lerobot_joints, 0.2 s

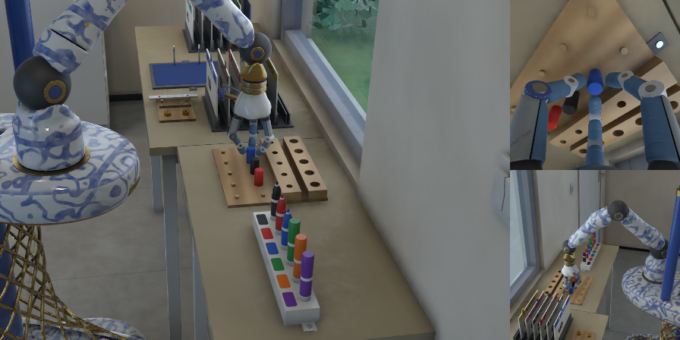R joints -54 41 -22 102 22 42 -17, 431 290 42, -1 0 -100, 79 61 -1, 30, tips 0 -22 147, 20 12 147, -20 11 147. Torso joints 510. Base. Camera 758 -1243 867, -18 85 -49, 98 22 3
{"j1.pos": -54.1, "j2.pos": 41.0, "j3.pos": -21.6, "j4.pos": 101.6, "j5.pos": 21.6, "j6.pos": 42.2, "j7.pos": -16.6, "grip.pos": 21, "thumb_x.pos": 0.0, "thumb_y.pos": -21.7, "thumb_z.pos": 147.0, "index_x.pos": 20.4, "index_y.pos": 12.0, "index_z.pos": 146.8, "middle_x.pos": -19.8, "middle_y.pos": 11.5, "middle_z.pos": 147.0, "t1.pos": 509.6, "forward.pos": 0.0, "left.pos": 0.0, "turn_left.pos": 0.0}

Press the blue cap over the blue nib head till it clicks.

{"j1.pos": -54.9, "j2.pos": 42.3, "j3.pos": -22.8, "j4.pos": 101.8, "j5.pos": 23.9, "j6.pos": 41.3, "j7.pos": -18.4, "grip.pos": 12, "thumb_x.pos": 0.0, "thumb_y.pos": -15.6, "thumb_z.pos": 146.0, "index_x.pos": 13.8, "index_y.pos": 7.9, "index_z.pos": 145.3, "middle_x.pos": -13.8, "middle_y.pos": 8.0, "middle_z.pos": 145.5, "t1.pos": 508.7, "forward.pos": -0.1, "left.pos": -0.1, "turn_left.pos": 0.0}
